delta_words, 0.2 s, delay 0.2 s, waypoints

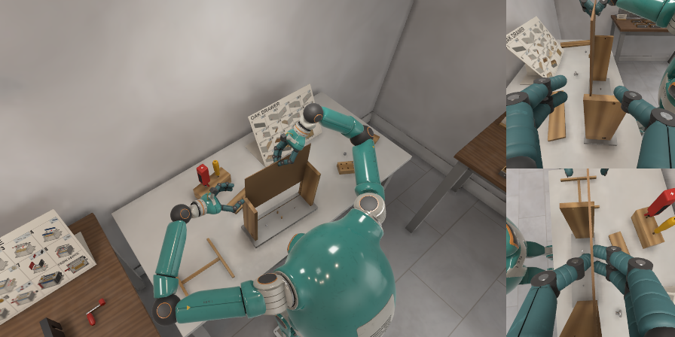R 89 1007 782, -49 81 -31, -55 -1 84, 0, tips 0 -5 144, 12 8 146, -12 8 146. L -85 1061 666, 75 35 55, 58 3 -81, 59, tips 0 39 145, 12 -38 146, -12 -38 146. Base. Camera 1403, -1 80 60, 100 2 0

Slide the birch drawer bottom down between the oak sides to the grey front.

R right 1 down 32 tipaway 0 open 1t500537469i500468480m500468480 L left 2 up 2 near 1 tipaway 0 open 1t500500500i500500500m500500500
